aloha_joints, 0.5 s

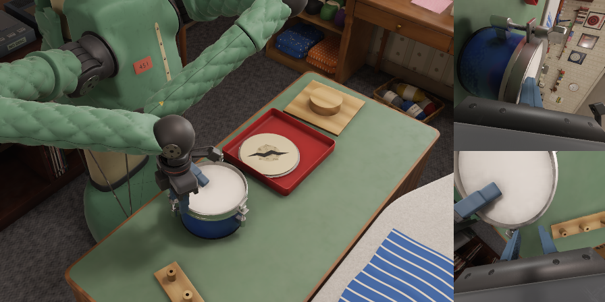R joints -24 120 32 115 -63 82 -30, 638 -423 990, 0 1 -100, 93 -37 -1, 36. L joints 118 -8 -105 110 47 -95 31, 627 -325 965, 94 -5 -34, 34 -1 94, 0. Torso joints 451. Base. Camera 1177 -961 1926, -42 56 -71, 79 61 1
[2.067, -0.144, -1.835, 1.917, 0.817, -1.663, 0.536, 0.00, -0.425, 2.101, 0.561, 2.006, -1.101, 1.433, -0.531, 0.33, 0.451, 0.000, 0.000, 0.000]

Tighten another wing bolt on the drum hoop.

[2.052, -0.139, -1.836, 1.916, 0.837, -1.648, 0.528, 0.00, -0.385, 2.063, 0.561, 2.077, -1.114, 1.458, -0.484, 0.33, 0.451, 0.000, 0.000, 0.001]
